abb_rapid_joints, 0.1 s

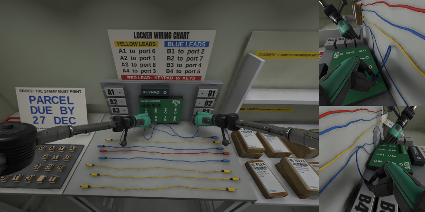R joints 73 46 -105 66 -3 18 18, 640 -226 67, 76 -1 -65, 2 100 1, 0, tips 12 42 123, 16 55 125, 7 44 64, -10 43 57, -22 41 52. L joints 72 30 -106 65 15 6 0, 646 80 57, 79 -3 -61, 3 100 0, 0, tips 13 -39 123, 16 -55 125, 7 -44 68, -10 -41 60, -22 -40 54. Torso joints 322. Base. Head 0 36. Camera 110 0 610, 78 0 -63, 0 -100 0
T_ROB_R: MoveAbsJ [73.2,45.6,-105.2,66.4,-2.6,17.6,17.5], vmax, fine, tool0;
T_ROB_R: g_MoveTo 0.0;
T_ROB_R: Set_thumb [12.0,41.9,123.2];
T_ROB_R: Set_index [16.2,55.2,124.6];
T_ROB_R: Set_middle [6.7,44.5,64.0];
T_ROB_R: Set_ring [-10.1,42.7,57.4];
T_ROB_R: Set_little [-21.8,41.2,51.7];
T_ROB_L: MoveAbsJ [72.1,30.3,-105.9,65.4,15.3,5.5,-0.1], vmax, fine, tool0;
T_ROB_L: g_MoveTo 0.0;
T_ROB_L: Set_thumb [12.7,-39.1,123.3];
T_ROB_L: Set_index [16.4,-55.4,125.0];
T_ROB_L: Set_middle [6.6,-44.0,67.6];
T_ROB_L: Set_ring [-10.2,-41.2,59.8];
T_ROB_L: Set_little [-21.8,-40.0,54.1];
Set_torso [321.8];
Set_base [0.0,0.0,0.0];
Set_head [0.0,35.9];

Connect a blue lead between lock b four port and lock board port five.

T_ROB_R: MoveAbsJ [73.3,45.6,-105.2,66.5,-2.6,17.5,17.6], vmax, fine, tool0;
T_ROB_R: Set_thumb [15.6,45.9,122.2];
T_ROB_R: Set_index [16.4,51.5,123.4];
T_ROB_R: Set_middle [6.7,44.1,66.9];
T_ROB_R: Set_ring [-10.2,41.8,59.3];
T_ROB_R: Set_little [-21.1,40.8,54.1];
T_ROB_L: MoveAbsJ [72.0,30.4,-105.9,65.4,15.2,5.5,-0.1], vmax, fine, tool0;
T_ROB_L: Set_thumb [16.3,-42.1,122.4];
T_ROB_L: Set_index [17.5,-48.8,122.9];
T_ROB_L: Set_middle [6.6,-44.0,67.7];
T_ROB_L: Set_ring [-10.4,-41.7,59.5];
T_ROB_L: Set_little [-21.4,-40.0,54.1];
Set_head [0.1,35.9];
